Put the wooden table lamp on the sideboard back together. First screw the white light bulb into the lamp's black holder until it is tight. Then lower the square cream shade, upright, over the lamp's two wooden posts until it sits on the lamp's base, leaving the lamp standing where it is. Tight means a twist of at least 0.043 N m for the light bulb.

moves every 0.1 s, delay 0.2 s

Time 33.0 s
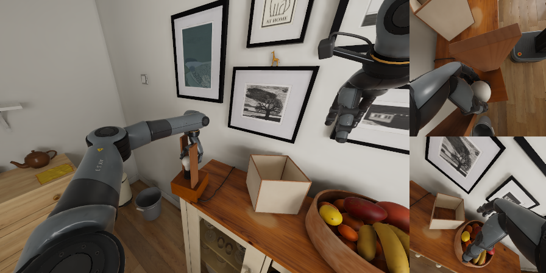C524 R577529325500600501559499581096t517487622i529606623m506607625r482607621e603520235 L478601398442581494418443505048t517487623i526422624m506424624r487460561e435546334

hold
hold
Lt500492500i500505500m500503500r500499499
Lt500497500i500502500m500501500r500500499
Lt500501500i500499500m500499500r500501500
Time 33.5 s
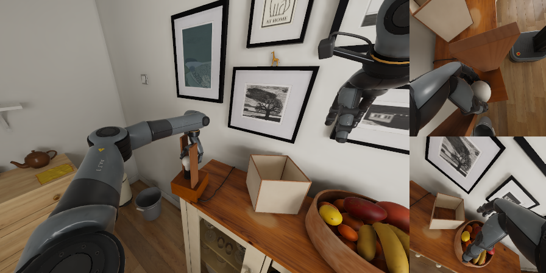C524 R577529325500600501559499581096t517487622i529606623m506607625r482607621e603520235 L478601399442581494418442506049t517487624i526421625m506423624r487458558e435546335

L499500500501497500500t500502500m500499500r500501501
L499500500507484501500t500502500i500499500m500499500e491493495
L499500500513471502500t500503500i500498500m500498500
L500500500516464504500t500503500i500497500m500497500
L500501501517462508500t500501500
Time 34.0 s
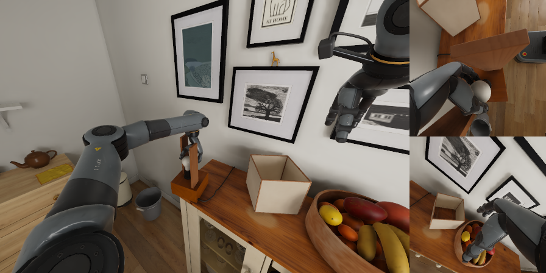C524 R577529325500600501559499581096t517487622i529606623m506607625r482607621e603520235 L478601399442581490420442488052t517489624i527419625m506421624r487459558e433545333

L501501502515462511500m500497500r500500504
L502501502512465512500t500499500r500501506
L502500502507479507500m500498500
Lr500500504
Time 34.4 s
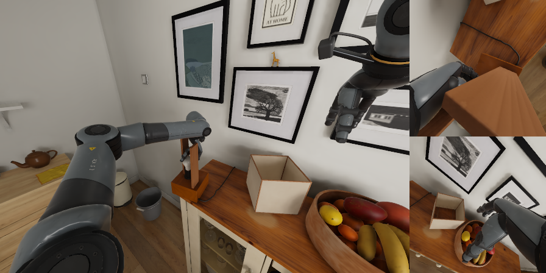C524 R577528325500600501559499581096t517487622i529606623m506607625r482607621e604520235 L478601399442578475450442435057t517491624i527417625m506418624r487460560e431543332

L499500499500499501500
L499500499
Lt500499500r500500501
Lt500497500i500503500m500503500r500500501
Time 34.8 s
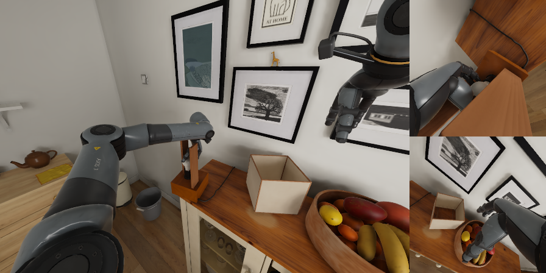C524 R577529325500600501559499581096t517487622i529606623m506607625r482607621e604520235 L478601399442576471462443428058t517491624i527417625m506417624r487460565e433544333

Lt500495500i500505500m500505500r500500501
L500500500500501499500t500499500
L500500499499503498500i500505500m500505500
L500500499498507498500t500497500i500501500m500500501
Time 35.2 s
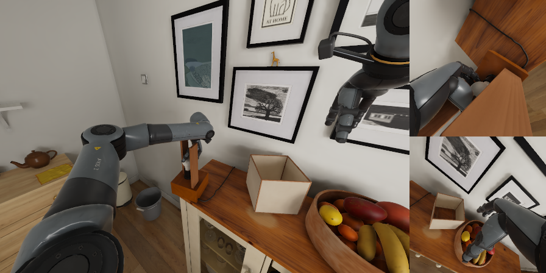C524 R577529325500600501559499581096t517487622i529606623m506607625r482607621e603520235 L478601399442576471461442428053t517490624i527420625m506420624r487460566e433544333

L500500499495518494500t500492500i500502500m500501500r500500498
L499499498490529490500t501488499i500503499m500502499r500500497
L499499498487535489500e497498499
L500500499485536491500t501489499i499507499m500505499r500500497
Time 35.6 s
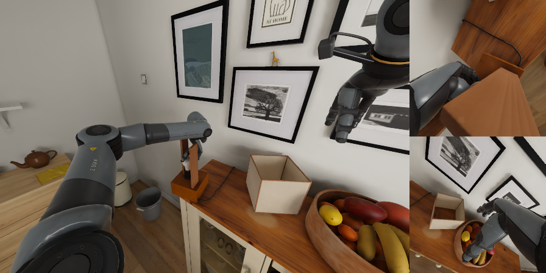C524 R577529325500600501559499581096t517487622i529606623m506607625r482607621e603520235 L478601399442578478444442441050t517489624i526422625m506422625r487460566e431544332

L501500499484536494500r500500497
L501500499484533497500
L501499499490520499500t500490499r500500497
L500499499
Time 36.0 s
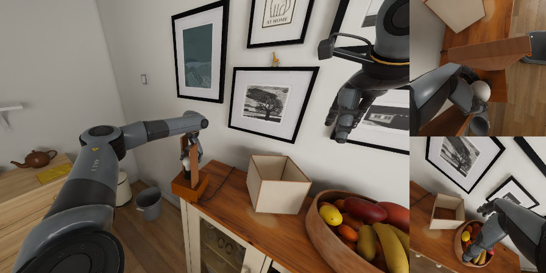C524 R577529325500600501559499581096t517487622i529606623m506607625r482607621e604520235 L478601399443582492419442494048t517487623i526421625m506423624r487460562e432545333

hold
Lr500499498
Lt500492500i500506500m500503500
Lt500497500i500502500m500501500r500500499
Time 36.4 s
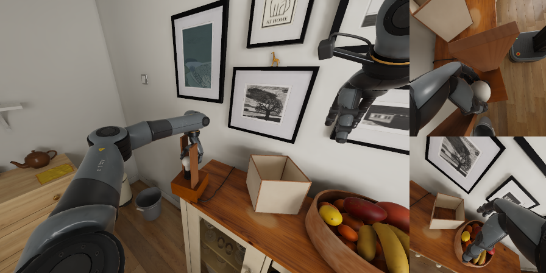C524 R577529325500600501559499581096t517487622i529606623m506607625r482607621e604520235 L478602399442581494418443506048t517487623i526421625m506423624r487460559e435546334

Lt500501500i500499500m500499500r500501501
L499500500t500501500i500499500m500499500
L499500500501497500500t500502500i500498500m500498500
L500500500507484501500t500503500i500498500m500498500
L500500501514471502500t500503500i500497500m500497500
L499500501517465505500t500501500m500496500r500500502
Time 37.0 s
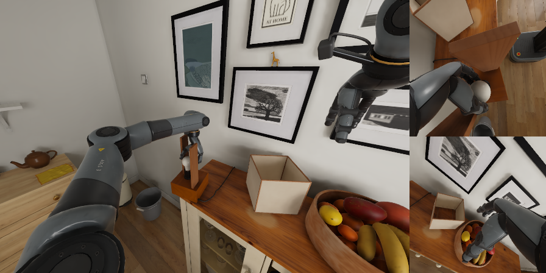C524 R577529325500600501559499581096t517487622i529606623m506607625r482607621e603520235 L478601399442581493418442504052t517489624i527419625m506421624r487460559e435546334

L500500501516462508500r500500505e493492494
L501500501515462510500r500500505
L501501502512465511500r500500505
L502501502507479508500
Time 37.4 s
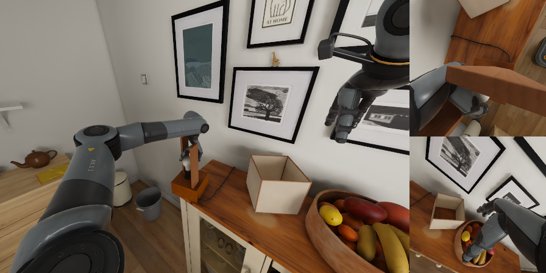C524 R577529325500600501559499581096t517487622i529606623m506607625r482607621e604520235 L478602399442580482434442452057t517491624i527417625m506417624r487460561e430543332

L501500501502493503500r500500502
hold
Lt500499500
hold
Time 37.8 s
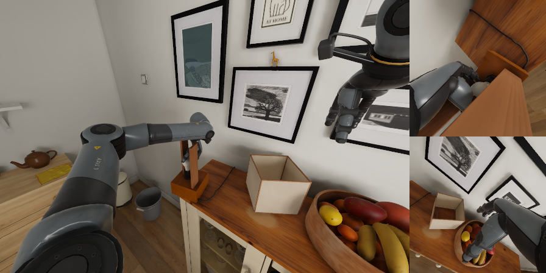C524 R577529325500600501559499581096t517487622i529606623m506607625r482607621e603520235 L478602399442576471462443428058t516491624i527416625m506417624r487460566e432543333

L501500500
hold
L501500500
hold
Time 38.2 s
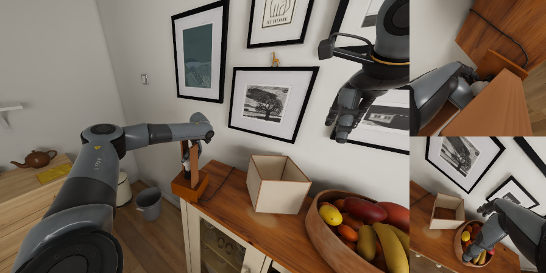C524 R577529325500600501559499581096t517487622i529606623m506607625r482607621e604520235 L478602399442576471461443428058t517491624i527416625m506417624r487460566e433543333

hold
Li500505500m500505500
L501500500500501500500
L501500500500503499500m500505500
L500500499498506497500i500501500m500499500
L499499498494517494500t501494500i500501500m500501500
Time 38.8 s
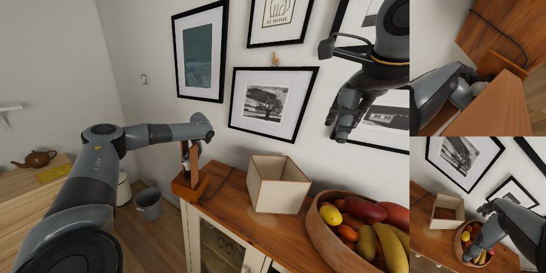C524 R577529325500600501559499581096t517487622i529606623m506607625r482607621e603520235 L478602399442576471461442428055t516491624i527420625m506420624r487460566e433543333

L499499498490529490500t501490500i500503500m500502500r500500497
L499499498487535489500t501489499i500504499m500504499
L500500499485537491500r500500497
L501500499484536494500t500489499i499507499m500506499r500500497
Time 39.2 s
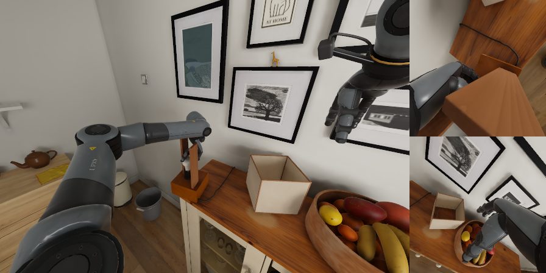C524 R577529325500600501559499581096t517487622i529606623m506607625r482607621e603520235 L478601399442579480439442446051t517489624i526421625m506422624r487460566e430543332

L501500499485532497500r500500497
L501500500490520499500r500500497
L500500500r500500497
hold
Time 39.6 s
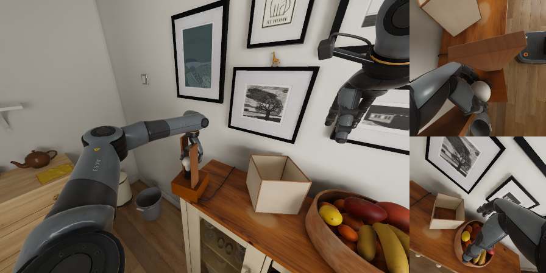C524 R577529325500600501559499581096t517487622i529606623m506607625r482607621e604520235 L478602398443582493418442499049t517487623i526421625m506423624r487460561e434545334

hold
Lr500499498
hold
Lt500494500i500503500m500502500r500499500
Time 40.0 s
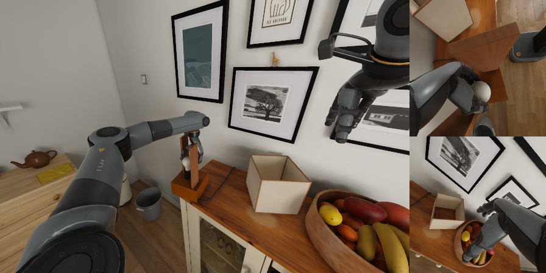C524 R577529325500600501559499581096t517487622i529606623m506607625r482607621e603520235 L478602399442581494418443506049t517488624i526422625m506423624r487459558e435546335

Lt500499500i500499500m500501500r500501501
Lt500501500m500499500
Lt500502500i500499500m500498500
L500501500504491500500t500502500i500498500m500498500e495495497
L500501501511477501500t500503500i500497500m500497500
L499500501515467504500t500503500
L499500500516463506500t500502500
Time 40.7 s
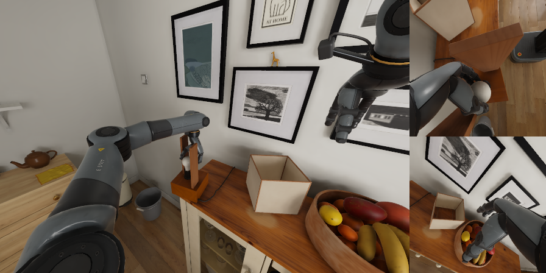C524 R577529325500600501559499581096t517487622i529606623m506607625r482607621e603520235 L478602399443582492418442500053t517490624i527420625m506421624r487460558e434545334

L501500501516462509500t500499500i500499500m500498500r500500503
L502500502514462512500m500498500r500500505
L502501502510471510500m500498500r500500506
L501501501504487505500r500500505
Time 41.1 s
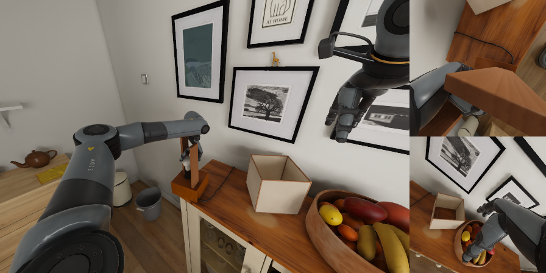C524 R577528325500600501559499581096t517487622i529606623m506607625r482607621e604520236 L478601399443579480439442446058t517492624i527417625m506419624r487460559e430543332

hold
Lt500498500
hold
hold
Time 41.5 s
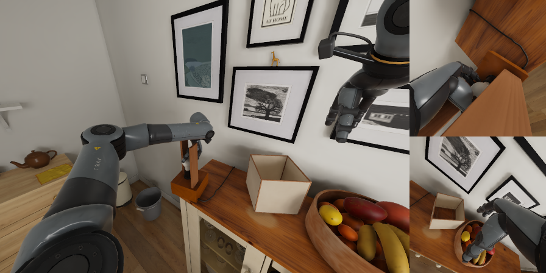C524 R577529325500600501559499581096t517487622i529606623m506607625r482607621e603520235 L478602399442576471461443428058t517492624i527417625m506417624r487460565e432544333

Lt500497500i500503500m500502500r500500501
Lt499500500i500505500m500505500
L500500500500502499500
L500500500498507498500i500505500m500505500
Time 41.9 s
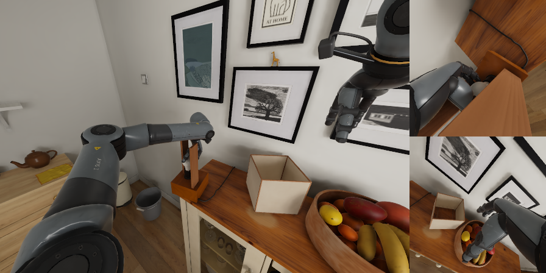C524 R577528325500600501559499581096t517487622i529606623m506607625r482607621e603520235 L478602399442576471461443428057t517491624i527417625m506417624r487460566e433544333

L499499499494518494500t500497500i500501500m500499500e493496496
L499499498490529490500t500493500i500502500m500501500r500499498
L499499498487535489500t501489499i500503499m500502499r500500497
L499500498485536491500i500505499
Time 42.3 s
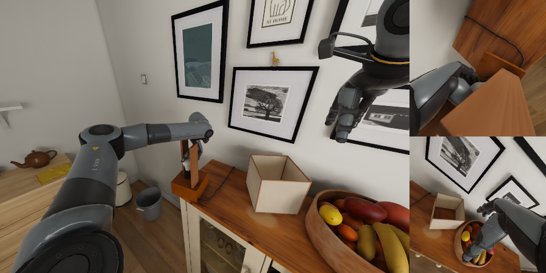C524 R577529325500600501559499581096t517487622i529606623m506607625r482607621e603520235 L478602399442578476449442437052t517491624i526422625m506422624r487460567e431543332

L500500499484536494500t501489499i499508499m500505499r500500497
L501500499484533497500i499509499r500500497
L501500499490520499500r500500497
Lm500504500r500500497
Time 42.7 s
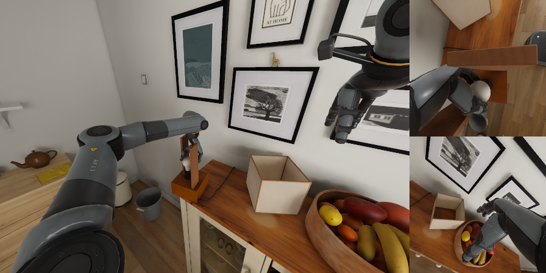C524 R577529325500600501559499581096t517487622i529606623m506607625r482607621e604520235 L478602399443582490420442487049t517487623i526421625m506422624r487460564e432545333

Lt500490499r500500497
hold
Lr500499498
L500499500
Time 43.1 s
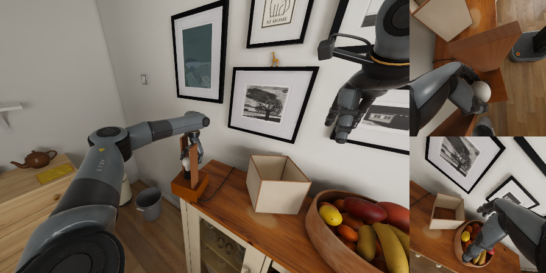C524 R577529325500600501559499581096t517487622i529606623m506607625r482607621e603520235 L478602399442581494418442506049t517488623i526422625m506423624r487460560e435546335

Lt500495500i500504500m500502500
Lt500499500i500499500m500499500r500501501
Lt500501500
L500500500t500502500i500499500m500498500
L500500500504492500500t500502500i500498500m500498500
L499500500511477501500t500503500i500497500m500497500e486492493
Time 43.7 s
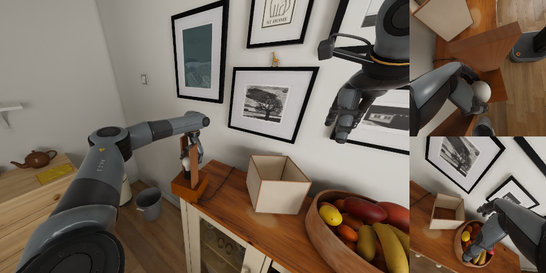C524 R577529325500600501559499581096t517487622i529606623m506607625r482607621e604520235 L478602399442581494418442506051t517489623i527420625m506422624r487460559e435546335

L499500500515467503500
L500500501517463506500t500501500i500498500m500497500r500500503
L501501501516462510500t500499500m500497500r500500505
L501501502513462512500r500500505
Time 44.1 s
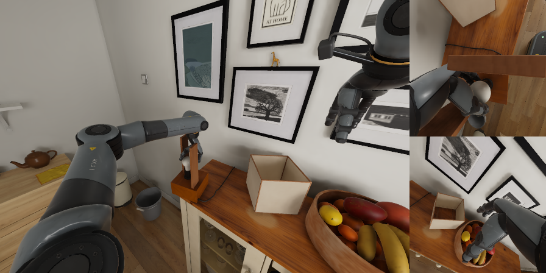C524 R577529325500600501559499581096t517487622i529606623m506607625r482607621e604520235 L478602399443581486426442466057t517492623i527418625m506419624r487460559e431543332

L501501503509471510500r500500505
L501501501505487505500
hold
L500499499500500500500t500498500
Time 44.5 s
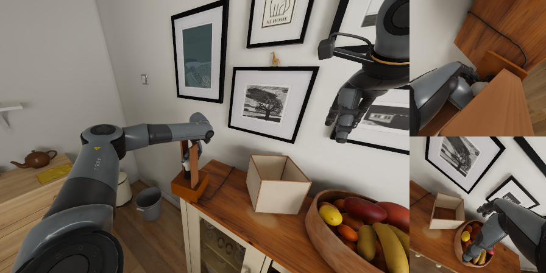C524 R577529325500600501559499581096t517487622i529606623m506607625r482607621e603520235 L478602399442576471461442428058t517491623i527417625m506417624r487460565e432544333

hold
hold
Lt500494500i500504499m500505500
L500500500500501500500t500499500i500504499
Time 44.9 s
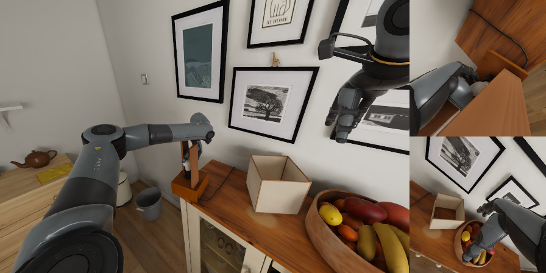C524 R577529325500600501559499581096t517487622i529606623m506607625r482607621e604520235 L478602399442576471461443428057t517491623i527417625m506417624r487460566e433544333

L499500500499503499500i500505500
L500500500498506497500i500501500m500501500
L500500499495517493500t500495500i500501500
L499500498490529490500t500490500i500502500m500502500r500500498
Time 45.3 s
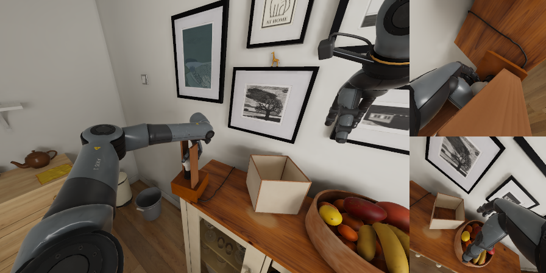C524 R577529325500600501559499581096t517487622i529606623m506607625r482607621e603520235 L478602399442576472458442430053t517490623i526421624m506421624r487460566e433544333

L499500498487535490500t501487499i500504500m500504499r500500497e497497498
L499500499485537491500t501489499
L500500500483536494500t501489499i500506499m500505499r500500497
L501500500484533497500t500490499i499507499r500500497
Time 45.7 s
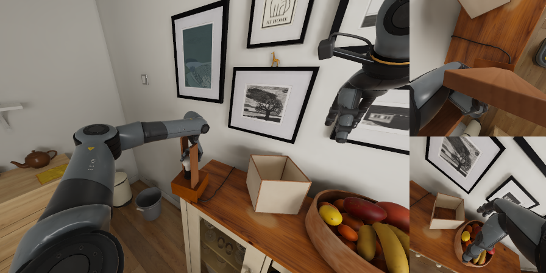C524 R577529325500600501559499581096t517487622i529606623m506607625r482607621e604520236 L478602399443581486427442465049t517487623i526421625m506422624r487460564e430543332

L501500500490520498500
L500500500497507499500m500504500r500500497
hold
hold
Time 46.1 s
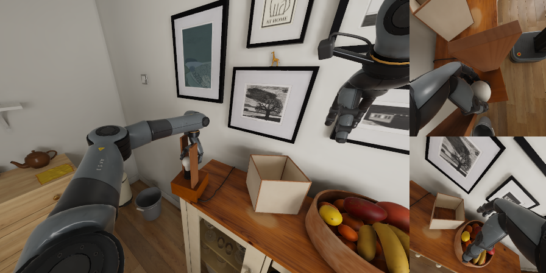C524 R577529325500600501559499581096t517487622i529606623m506607625r482607621e603520235 L478602399443582494418443506049t518487623i526421624m506423624r487460561e435545334

Lr500499498
hold
Lt499495500i500503500m500502500r500500499
L500500500t500499500i500499500m500499500r500501501
Lt500501500
L500500500500499500500t500502500i500498500m500498500
L500501500504491501500t500502500i500498500m500498500
L500501501510477502500t500503500i500497500m500497500
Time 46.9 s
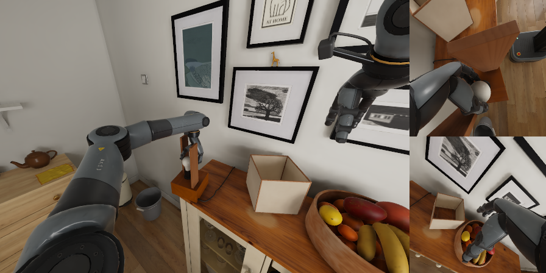C524 R577529325500600501559499581096t517487622i529606623m506607625r482607621e603520235 L478602399443582494418443506051t517488623i527420625m506422624r487460559e435545334

L500500501515467503500
L499500500517463506500
L500500501516462509500m500499500r500500501
L501500502513462512500t500499500m500498500r500500504e508498503
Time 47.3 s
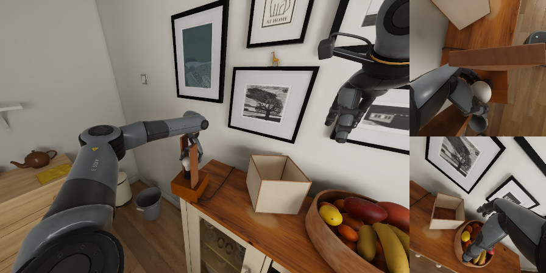C524 R577529325500600501559499581096t517487622i529606623m506607625r482607621e603520235 L478602399443581487423442473057t517491623i527417625m506419624r487460559e431544332

L501501502509471510500r500500505
L502500502505487505500r500500505
Lr500500504
hold
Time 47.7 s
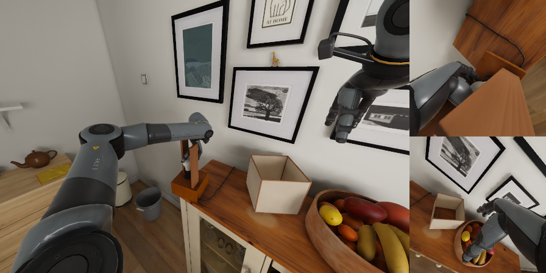C524 R577529325500600501559499581096t517487622i529606623m506607625r482607621e603520235 L478602399442576472459442429058t517491623i527417625m506417624r487460562e432543333

Lt500498500
hold
Lt500497500i500503500m500503500r500499501
Lt500499500i500505500m500505500
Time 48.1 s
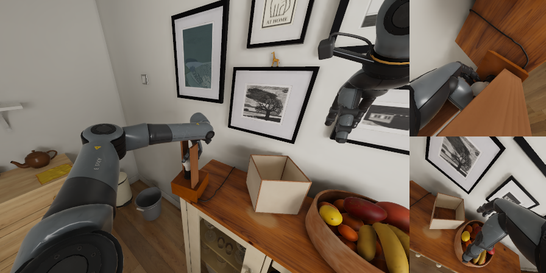C524 R577529325500600501559499581096t517487622i529606623m506607625r482607621e604520235 L478602399442576471461443428058t517491623i527417625m506417624r487460566e433543333

hold
L499500499499502499500i500505500m500505500
L500500499498507497500t500496500i500501500m500500501r500500499
L500500499494518494500t500492500i500502500m500501500r500500498
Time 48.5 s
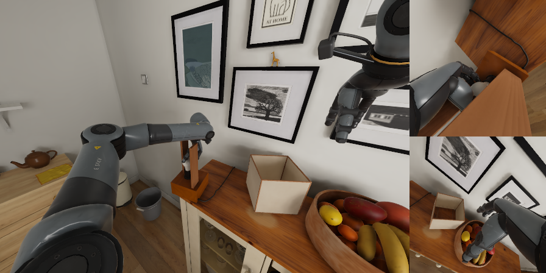C524 R577529325500600501559499581096t517487622i529606623m506607625r482607621e603520235 L478602399442576471461443428054t517491623i526421625m506421624r487460567e433543333

L500500498490529490500t500488499i500503499m500502499r500500497
L499499498487535489500i500503500r500500497
L499500499485536491500t500488499i500506499m500504499r500500497
L500500500484536494500m500506499r500500497e514502508
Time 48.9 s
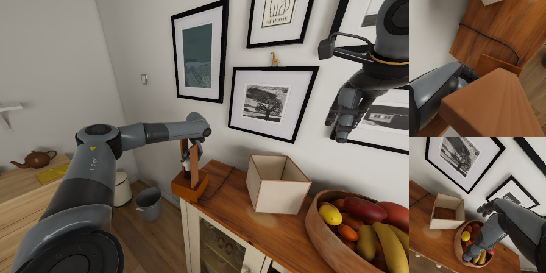C524 R577529325500600501559499581096t517487622i529606623m506607625r482607621e603520235 L478602399442579480439442446050t517489624i526422625m506422624r487459565e430543332

L501500500484533497500i499508499r500500497
L501500500490520499500r500500497
hold
L500499500499501500500t500489499m500504500r500499497
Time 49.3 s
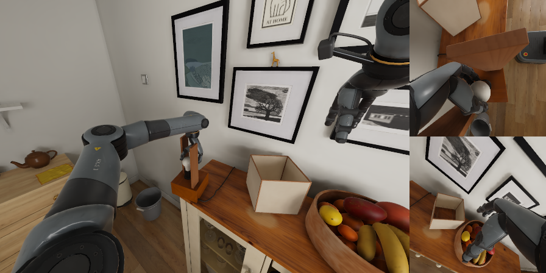C524 R577529325500600501559499581096t517487622i529606623m506607625r482607621e603520235 L478602399443582493418442500049t517487623i526421625m506423624r487459561e434545334

hold
hold
L500500500t500492500i500505500m500503500
Lt500497500i500502500m500501500
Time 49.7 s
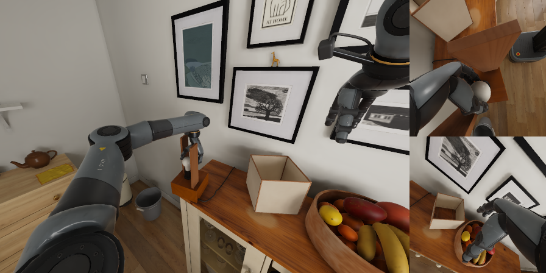C524 R577529325500600501559499581096t517487622i529606623m506607625r482607621e604520235 L478602399442581494418443506049t518487623i526422625m506423624r487458558e436545335

L500500500500499500500t500501500i500499500m500499500r500500501
L500500500502497500500t500501500i500499500m500499500
L499500500507485501500t500502500i500498500m500498500
L499500500513471502500t500502500i500497500m500497500
L500500501516464505500t500503500m500497500
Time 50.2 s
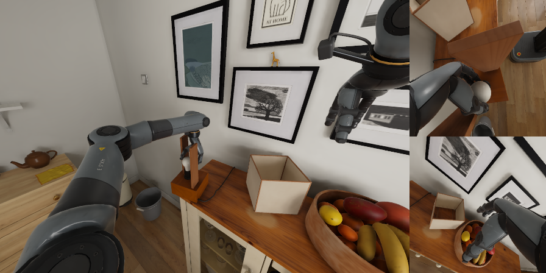C524 R577529325500600501559499581096t517487622i529606623m506607625r482607621e603520235 L478602399442581494418442504052t517489624i527420625m506422625r487458558e435545334

L500500501516462508500t500502500i500498500m500497500
L501501502515462511500t500499500m500497500r500501504
L501501502512465512500t500499500i500499500r500501505e510498504
L502500502507479507500r500501506
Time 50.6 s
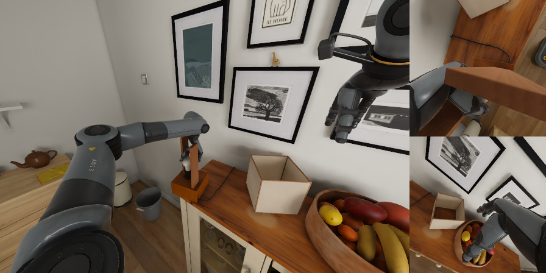C524 R577529325500600501559499581096t517487622i529606623m506607625r482607621e604520235 L478602399442580482434442452057t517492624i527418625m506419625r487458558e430544332

L501500501503493502500r500500504
Lt499499500
Lt500498500
Lt500498500
